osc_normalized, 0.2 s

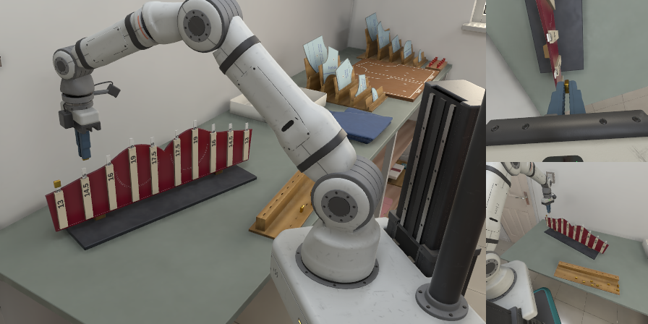R 546 -424 240, 1 0 -100, -45 89 0, 6. Base. Camera 461 682 768, -25 -85 -46, -97 26 4

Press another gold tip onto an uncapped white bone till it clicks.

[0.033, -0.086, -0.057, 0.000, -0.001, 0.013, 0.99, 0.000, 0.000, 0.000]
